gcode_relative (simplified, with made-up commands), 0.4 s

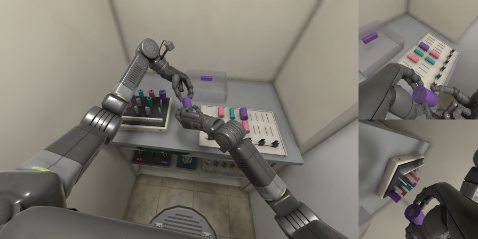R 485 41 187, 95 24 -19, -29 92 -27, 36, tips 14 21 124, 24 72 125, 6 72 125, -10 42 56, -22 42 51. L 522 62 218, -62 -39 -68, -73 61 32, 30, tips 15 -24 124, 24 -69 125, 6 -70 125, -10 -40 59, -21 -39 54. Base. Head 9 51. Camera 68 13 642, 62 10 -78, 16 -99 0

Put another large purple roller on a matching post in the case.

T1 G91 G1 X-12.9 Y-25.5 Z-16.4 A0.3 B3.7 C-1.5 S41.1
T1 M100 (thumb) 1.0 -2.8 0.4
T1 M100 (index) 0.1 2.2 0.1
T1 M100 (middle) 0.0 2.3 0.0
T1 M100 (ring) 0.2 -0.6 6.1
T1 M100 (little) -0.5 -0.6 2.7
T2 G91 G1 X22.3 Y17.0 Z16.8 A1.5 B-3.1 C-0.6 S15.6
T2 M100 (ring) 0.1 -0.9 -1.5
T2 M100 (little) -0.4 -1.1 -1.7
